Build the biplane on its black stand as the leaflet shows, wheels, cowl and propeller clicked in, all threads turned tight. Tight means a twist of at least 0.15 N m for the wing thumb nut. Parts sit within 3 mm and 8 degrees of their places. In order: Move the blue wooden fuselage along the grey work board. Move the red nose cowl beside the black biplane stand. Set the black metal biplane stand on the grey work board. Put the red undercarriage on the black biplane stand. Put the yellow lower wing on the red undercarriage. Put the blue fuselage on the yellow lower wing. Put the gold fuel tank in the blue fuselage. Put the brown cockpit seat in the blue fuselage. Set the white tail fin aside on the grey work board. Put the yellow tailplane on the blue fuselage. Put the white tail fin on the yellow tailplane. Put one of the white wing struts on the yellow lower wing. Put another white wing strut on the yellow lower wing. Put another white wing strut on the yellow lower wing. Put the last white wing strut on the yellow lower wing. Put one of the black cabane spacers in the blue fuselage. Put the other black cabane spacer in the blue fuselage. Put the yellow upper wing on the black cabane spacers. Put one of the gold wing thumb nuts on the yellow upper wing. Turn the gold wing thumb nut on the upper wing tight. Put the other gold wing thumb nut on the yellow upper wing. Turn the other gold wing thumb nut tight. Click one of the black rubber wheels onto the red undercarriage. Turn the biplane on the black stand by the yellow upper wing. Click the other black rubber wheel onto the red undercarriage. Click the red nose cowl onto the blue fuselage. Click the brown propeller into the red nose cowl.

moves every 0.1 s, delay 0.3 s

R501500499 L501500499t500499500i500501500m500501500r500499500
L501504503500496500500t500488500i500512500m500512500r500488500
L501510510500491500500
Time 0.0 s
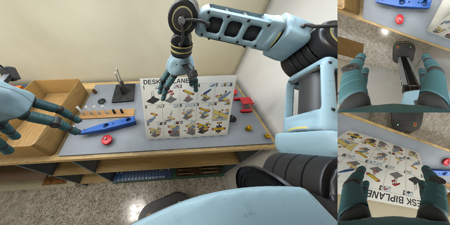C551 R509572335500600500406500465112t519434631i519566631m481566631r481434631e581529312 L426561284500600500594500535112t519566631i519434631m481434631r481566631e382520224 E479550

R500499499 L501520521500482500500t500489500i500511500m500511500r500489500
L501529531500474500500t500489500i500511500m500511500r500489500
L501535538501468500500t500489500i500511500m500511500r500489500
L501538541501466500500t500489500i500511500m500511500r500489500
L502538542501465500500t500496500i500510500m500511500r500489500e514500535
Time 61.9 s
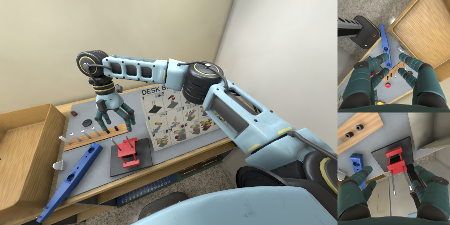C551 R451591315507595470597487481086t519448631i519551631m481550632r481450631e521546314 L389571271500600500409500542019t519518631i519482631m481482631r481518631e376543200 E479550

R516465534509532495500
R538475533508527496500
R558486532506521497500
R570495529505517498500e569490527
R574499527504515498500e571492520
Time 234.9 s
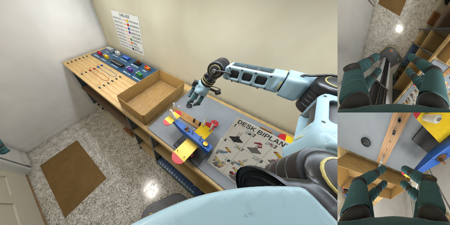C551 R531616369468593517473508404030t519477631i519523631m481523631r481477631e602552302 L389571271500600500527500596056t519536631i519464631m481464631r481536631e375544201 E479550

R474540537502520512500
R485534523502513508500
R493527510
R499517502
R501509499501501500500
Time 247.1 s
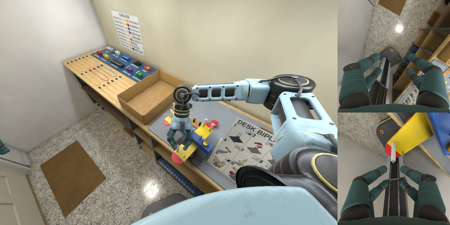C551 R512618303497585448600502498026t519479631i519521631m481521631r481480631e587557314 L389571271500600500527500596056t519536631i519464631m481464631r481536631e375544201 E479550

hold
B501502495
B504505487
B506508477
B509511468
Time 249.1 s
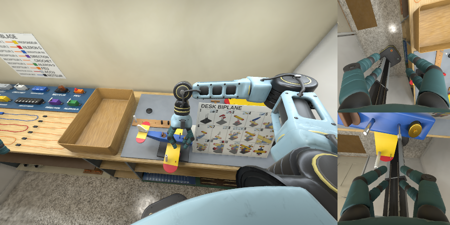C551 R512617303497585448600502498026t519479631i519521631m481521631r481480631e588557312 L389571271500600500527500596056t519536631i519464631m481464631r481536631e374544205 E479550

B517520441
B514518448
B512516455
B510513463
B508510472
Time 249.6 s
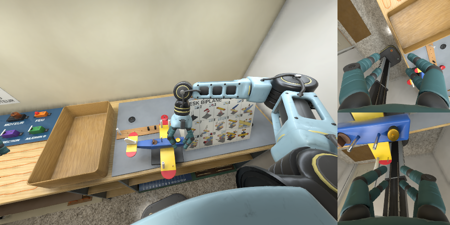C551 R512617303497585447600502498026t519479631i519521631m481521631r481480631e588557312 L389571271500600500528500596056t519536631i519464631m481464631r481536631e374544203 E479550

B505506482
B502503491
hold
hold
hold
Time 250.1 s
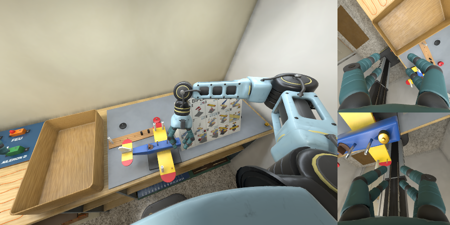C551 R512617303497585447600502498026t519479631i519521631m481521631r481480631e588557313 L389571270500600500527500596056t519536631i519464631m481464631r481536631e376544200 E479550

hold
hold
L504508508500498499500t500492500i500508500m500508500r500492500
L509518516501495499500t500488500i500512500m500512500r500488500
L516531528501491498500t500489500i500512500m500512500
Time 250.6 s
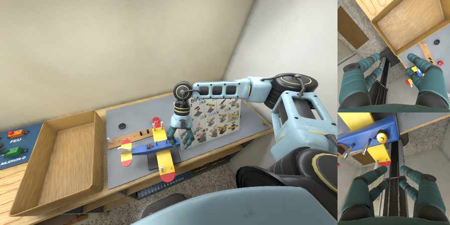C550 R512617303497585448600502498026t519479631i519521631m481521631r481480631e587557314 L389571271500600500527500596056t519536631i519464631m481464631r481536631e375544201 E479550

L520541538501488497500t500491498i500514497m500514497r500486497
L522548545501486496500t500497500i500504500m500504500r500497500
L523550547501485496500t500490497i500515496m500515496r500486496
L523550547502485496500t500501501i500498501m500498501r500502501
L524550546502486496500e504499545
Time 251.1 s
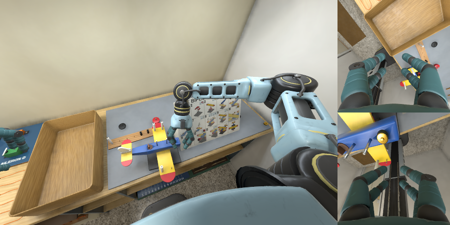C550 R512617303497585448600502498026t519479631i519521631m481521631r481480631e587557314 L394583282503600500517499599028t519522630i519478630m481479630r481521630e374542210 E479550

L524550546502486496500e507501547
L524550546502486496500m500496501r500504501e511504551
L523550547502485496500r500502501
L523550547501485496500
L523551546501485496500
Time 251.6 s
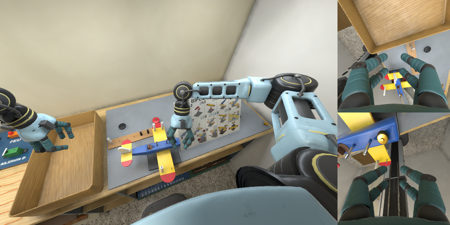C551 R512617303497585448600502498026t519479631i519521631m481521631r481480631e587557313 L403603300508600501497499600028t519522631i519479631m481479631r481521630e376542226 E479550

L522550545501486496500
L520547539501488497500
L516543531502490497500
L510535518
L505526508
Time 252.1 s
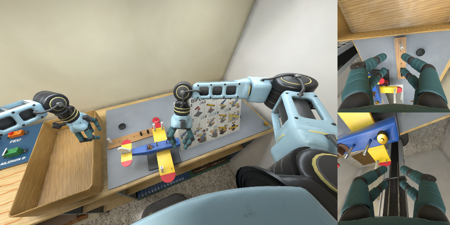C551 R512617303497585448600502498026t519479631i519521631m481521631r481480631e587557313 L414628323515599503473501596029t519523631i519478631m481477631r481523631e386551252 E479550

L501515502501499500500
hold
hold
hold
hold
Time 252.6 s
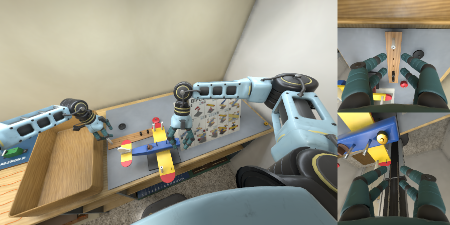C551 R512617303497585448600502498026t519479631i519521631m481521631r481480631e587557313 L418640329516598505467501594029t519523631i519478631m481477631r481523631e391557257 E479550

hold
hold
L499499498
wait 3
L501507498
L501514498
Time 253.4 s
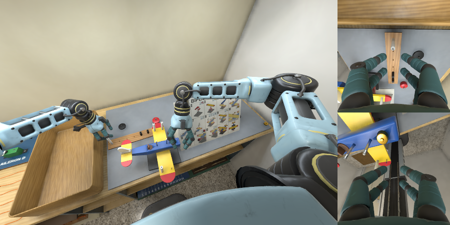C551 R512617303497585448600502498026t519479631i519521631m481521631r481480631e587557313 L417641329516599505467500594029t519523631i519478631m481477631r481523631e391557257 E479550

L501522498
L500525498501499500500
L501523498
L501516498
L501509498
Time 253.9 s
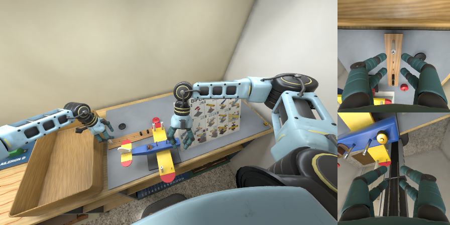C551 R512617303497585448600502498026t519479631i519521631m481521631r481480631e587557313 L418647329516598505467500594029t519523631i519478631m481477631r481523631e392560258 E479550

hold
hold
hold
Lt500495500i500504500m500505500r500495500
hold
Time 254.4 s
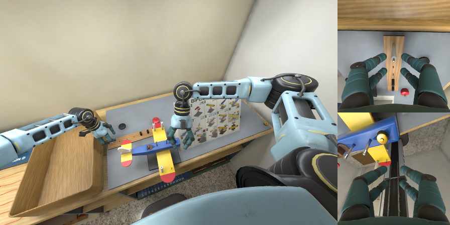C551 R512617303497585448600502498026t519479631i519521631m481521631r481480631e587557313 L418652329516598506466500594029t519523631i519478631m481477631r481523631e393563259 E479550

L500499499t500495500i500504500m500505500r500495500
Lt500495500i500504500m500505500r500495500
Lt500495500i500504500m500505500r500495500
Lt500495500i500504500m500505500r500495500
Lt500495500i500504500m500505500r500495500
Lt500495500i500504500m500505500r500495500
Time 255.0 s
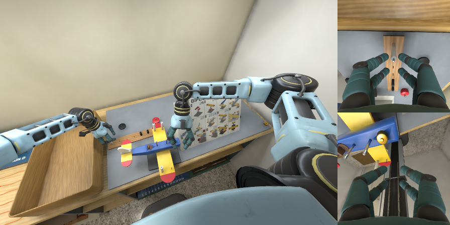C551 R512617303497585448600502498026t519479631i519521631m481521631r481480631e587557313 L418652329516598506466500594016t519515631i519483631m481484631r481516631e393563259 E479550

Lt500495500i500504500m500505500r500495500
Lt500500499i500499500m500505500r500495500
Lt500501499m500505500r500495500
Lm500505500r500495500
Lt500494498i500508497m500504497r500495497
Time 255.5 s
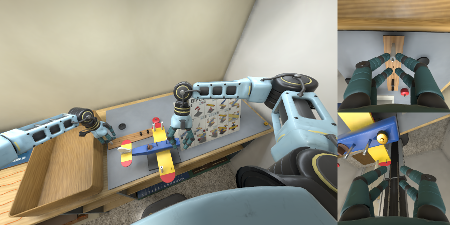C551 R512617303497585448600502498026t519479631i519521631m481521631r481480631e587557313 L418652329516598506466500594009t519511632i519485632m481491631r481509631e393563259 E479550

Lt500490497i500514495m500510494r500490494
Lt500487496i500518493m500514492r500486492
Lt500489496
hold
hold
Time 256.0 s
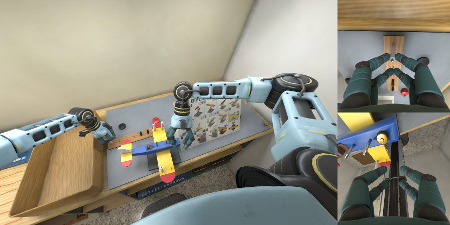C551 R512617303497585448600502498026t519479631i519521631m481521631r481480631e587557313 L418652329516598506466500594007t519509631i519486631m481494630r481506630e393563259 E479550

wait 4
R503495503504498496500 L501486499
R506490507509496492500 L501470498500501500500
R510484513516493486500 L504449497500503500500
R512478518521491484500 L508434494500505500500e490465493
R511468525525488487500 L512425493500506500500
R507460530526485495500 L515422491500507501500
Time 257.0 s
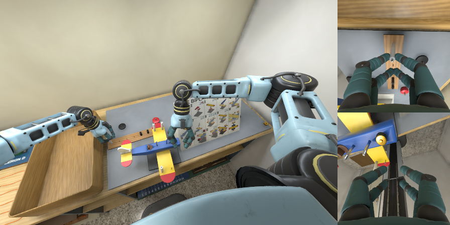C551 R513615305503588453600497501026t519479631i519521631m481521631r481480631e585555314 L418646329516598506466500594007t519509631i519486631m481495630r481506630e390558257 E479550

R502453534525483505500 L522426488499510501500
R498450535523481514500 L533434483499512501500
R496449535522480518500 L548453475499514500500
R496450535522479519500 L561473469499516500500
R500450535522479517500 L568488465499517500500
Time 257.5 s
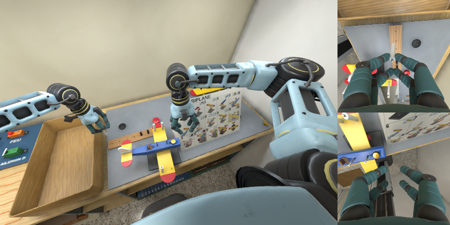C551 R517600318517598490598485516026t519479631i519521631m481521631r481480631e585545314 L425614326516599505477499597007t519509631i519486631m481495630r481506630e388543253 E479550

R509451532520478514500 L571496463499517500500
R531461522511478506500 L572499463499517500500e520492521
R554473510501479499500 L572500462499517500500e525493525
R571484500493481493500 L572500462499518500500e531493528
R576490494489483490500 L573500462499518499500e534495529
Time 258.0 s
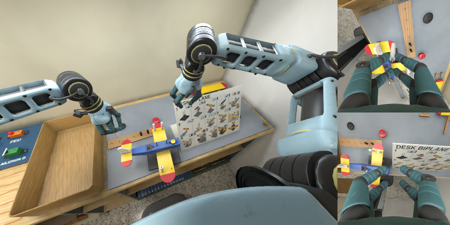C551 R516578334489597522589500545026t519479631i519521631m481521631r481480631e597542306 L451605312515599501500499600007t519509631i519486631m481495630r481506630e392538257 E479550

R570494492487485489500 L573500462499517499500
R560496492488488490500 L571501463499517498500
R545497493490491492500 L569508463499519498500
R531498494493493494500 L565517465499520498500
R517499496 L552529471499518498500
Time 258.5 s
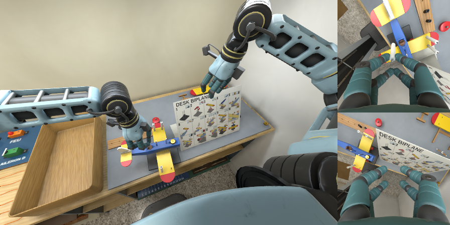C551 R543571335493599511575498566026t519479631i519521631m481521631r481480631e608545293 L479604298514599497524500597007t519509631i519486631m481495630r481506630e403535267 E479550

L537538479500515498500
R501499498499500499500 L520537488500510498500
R498499498 L508530494
L502518497
hold
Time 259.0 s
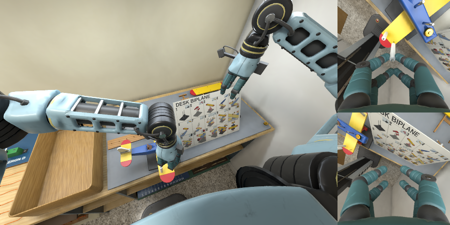C551 R557571333499600501568500574026t519479631i519521631m481521631r481480631e611546288 L504613285514599492549501587007t519509631i519486631m481495630r481506630e423540278 E479550

hold
hold
hold
hold
hold
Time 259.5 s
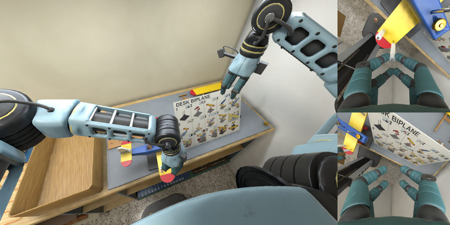C551 R557571333500600500568500573026t519479631i519521631m481521631r481480631e612546289 L507621283515599491553500585007t519509631i519486631m481495630r481506630e426544279 E479550

R498499498 L498500498
R497499498
hold
L499500499
R499499498
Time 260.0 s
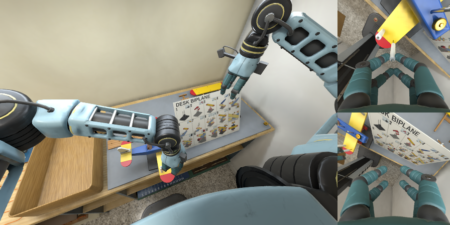C551 R557571333500600500568500573026t519479631i519521631m481521631r481480631e611546289 L506621283515599491553500585007t519509631i519486631m481495630r481506630e426544279 E479550

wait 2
L499500499
L499502500498500501500
L499504500
L500505500
L500506499
L499506499
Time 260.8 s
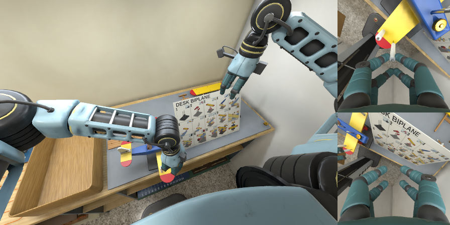C551 R556571333500600500568500573026t519479631i519521631m481521631r481480631e611546289 L506622284514598490553501585007t519509631i519486631m481495630r481506630e426545279 E479550

L499506499500500500500
L499506499
L500506498
L499506498
L499506498
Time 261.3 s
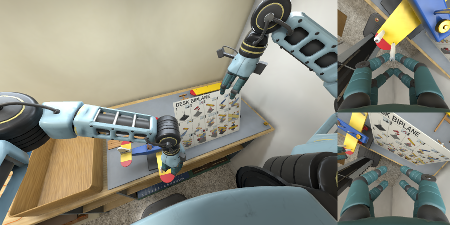C551 R556571332500600500568500573026t519479631i519521631m481521631r481480631e611546289 L506625284514598489553502585007t519509631i519486631m481495630r481506630e427546280 E479550

L499505499
L499505499
L499505499
L500505498
hold
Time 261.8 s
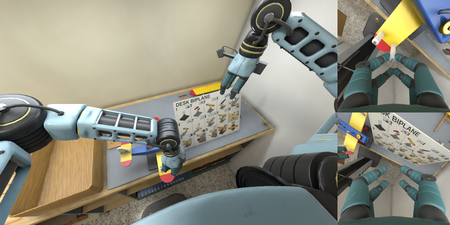C551 R556571332500600500568500573026t519479631i519521631m481521631r481480631e611546289 L506628284514598489553502585007t519509631i519486631m481495630r481506630e427548280 E479550

hold
L499500499
hold
hold
Lt500494498i500510497m500507497r500493497
